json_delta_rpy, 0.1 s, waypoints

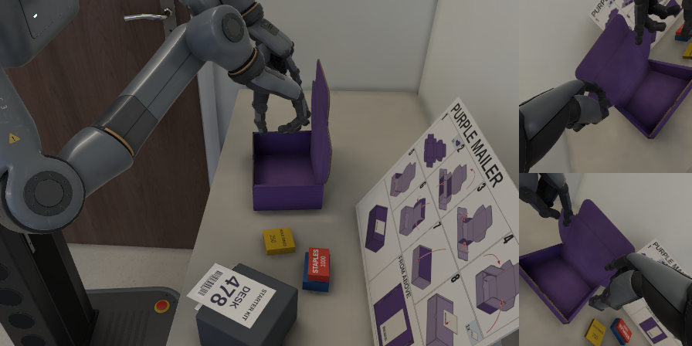R 497 -41 978, -1 0 -100, 97 23 -1, 48, tips 27 22 126, 29 108 123, 6 65 118, -13 46 105. L 500 171 976, -4 11 -99, -95 31 7, 0, tips 35 -77 94, 30 -110 121, 6 -40 65, -13 -37 59. Base. Camera 445 -754 1394, 2 81 -59, 100 -4 -2

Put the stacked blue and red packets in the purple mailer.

{"right": {"position": {"x": -0.1, "y": -0.2, "z": -0.6}, "rotation": {"roll": 0.1, "pitch": -0.4, "yaw": -0.3}, "grip": 1.00, "thumb": {"thumb_x": -9.4, "thumb_y": -34.6, "thumb_z": -4.7}, "index": {"index_x": 0.3, "index_y": -0.8, "index_z": 0.5}, "middle": {"middle_x": 0.0, "middle_y": 35.7, "middle_z": 6.6}, "ring": {"ring_x": -4.7, "ring_y": 56.8, "ring_z": 17.1}}, "left": {"position": {"x": 0.0, "y": 0.0, "z": 0.6}, "rotation": {"roll": 0.0, "pitch": -0.1, "yaw": -0.2}, "thumb": {"thumb_x": -0.3, "thumb_y": 0.0, "thumb_z": 0.5}, "index": {"index_x": -0.4, "index_y": 0.7, "index_z": 0.4}, "middle": {"middle_x": 0.0, "middle_y": 0.0, "middle_z": -0.1}, "ring": {"ring_x": 0.1, "ring_y": 0.0, "ring_z": -0.1}}}
